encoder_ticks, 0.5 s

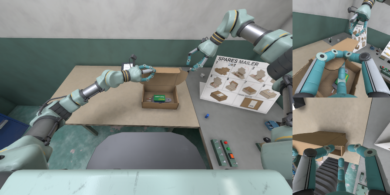R joints 98 40 -93 58 -99 105 -71, 617 -278 241, 1 37 -93, -54 -78 -32, 40, tips 0 -28 146, 24 14 146, -24 14 146. L joints 53 32 -60 104 -114 27 -62, 577 -41 235, 44 -89 -15, -58 -40 71, 0, tips 0 10 143, 6 2 141, -7 -2 143. Torso joints 376. Base. Head 0 52. Camera 101 -1 603, 61 0 -79, 0 -100 0
3158,2498,993,2712,923,3243,1239,40,0,-28,146,24,14,146,-24,14,146,2653,2416,1370,3227,751,2351,1342,0,0,10,143,6,2,141,-7,-2,143,376,0,0,2048,2048,2641

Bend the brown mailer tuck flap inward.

3158,2497,992,2710,923,3244,1237,41,0,-28,146,24,14,146,-24,14,146,2631,2419,1331,3195,868,2233,1162,22,0,-11,129,-20,11,120,21,12,119,376,0,0,2048,2048,2641
